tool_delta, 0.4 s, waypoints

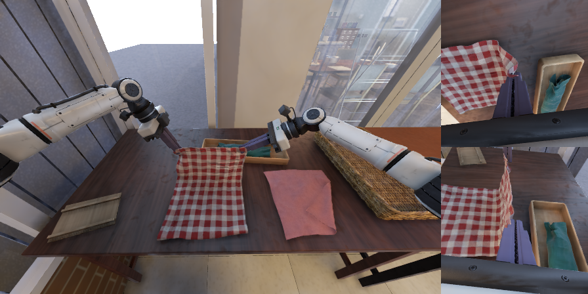R 88 382 443, -80 58 13, 16 0 99, 2. L -168 384 440, 36 93 9, -1 -9 100, 2. Base. Head 0 40. Camera 538, 0 64 77, 100 0 0

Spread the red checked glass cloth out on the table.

R500500501500500498498 L501500501499500500498 B500500500 E500499
